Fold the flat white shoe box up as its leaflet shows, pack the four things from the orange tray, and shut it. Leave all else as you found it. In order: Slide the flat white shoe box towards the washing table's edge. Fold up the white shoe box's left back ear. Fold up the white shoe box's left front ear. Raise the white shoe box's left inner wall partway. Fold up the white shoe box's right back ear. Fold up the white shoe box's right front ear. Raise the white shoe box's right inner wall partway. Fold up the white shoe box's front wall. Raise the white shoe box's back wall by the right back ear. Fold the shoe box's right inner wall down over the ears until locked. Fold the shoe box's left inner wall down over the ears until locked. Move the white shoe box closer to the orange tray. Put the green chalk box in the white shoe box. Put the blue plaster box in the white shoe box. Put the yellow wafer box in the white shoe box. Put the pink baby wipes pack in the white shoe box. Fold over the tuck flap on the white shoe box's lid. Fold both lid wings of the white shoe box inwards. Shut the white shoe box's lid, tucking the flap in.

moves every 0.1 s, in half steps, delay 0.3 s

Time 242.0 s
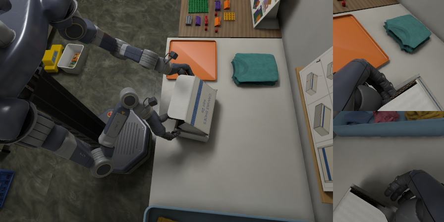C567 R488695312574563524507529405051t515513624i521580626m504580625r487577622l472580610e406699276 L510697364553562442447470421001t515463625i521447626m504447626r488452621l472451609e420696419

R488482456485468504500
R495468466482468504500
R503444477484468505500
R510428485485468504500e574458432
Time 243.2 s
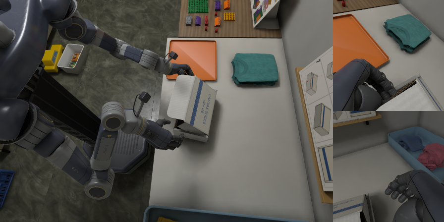C567 R492667306538583541571502429053t515513624i521581626m504581625r487581622l472584609e425680257 L510697364553562442447470421001t515463624i522447626m504447626r488453621l473451609e420696420

R537488581485468504500e555456532
R529502566487468504500e535470524
R513526540487468504500e507494508
R500546518487472503500e487512494
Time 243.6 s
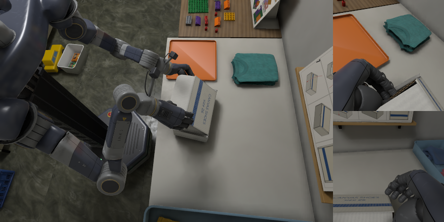C567 R500665324525589539586498449053t515513624i521581626m504581625r487581622l472584609e439670263 L510697364553562442447470421001t515463624i522447626m504447626r488453621l473451609e420696420

R495556506487474503500
R495544502490480502500 Lt501492498i499503499m500504498
R495520502497490501500 Lt500501500i500501500m500501500
R496504500500498500500 Lt500502500i500499500m500498500r500498500l500499500
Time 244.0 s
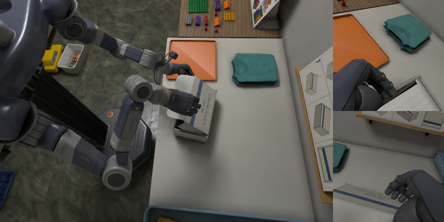C567 R501672330515593534594497467053t515513624i521581626m504581625r487581622l472584609e438671263 L510697364553562442447470421001t515463624i522447626m504447626r488453621l473451609e420696419

Lt500502500i500497500m500497500r500497500l500498500
Lt500503500i500496500m500495500r500495500l499496500
Rt499500500 Lt500504500i500494500m500493500r500493500l498487502
Lt500501499i500495499m500494499r500493500l498484501
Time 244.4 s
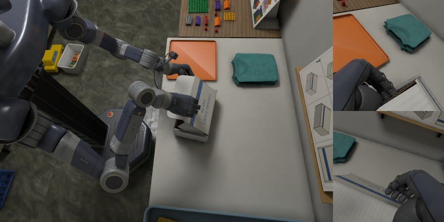C567 R501676330512594533596497474053t515513624i521581626m504581625r487581622l472584609e436672262 L510697364552562441447469421005t515465625i522446626m504446626r488453621l473452609e420696420

Lt500499500i500496499m500496499r500492501l498485501
Li499498499m500498499r500493501l498488500
Li499499500r499491501l498488501
L502502501t500511500i500492500m500490499r499480501l498478500
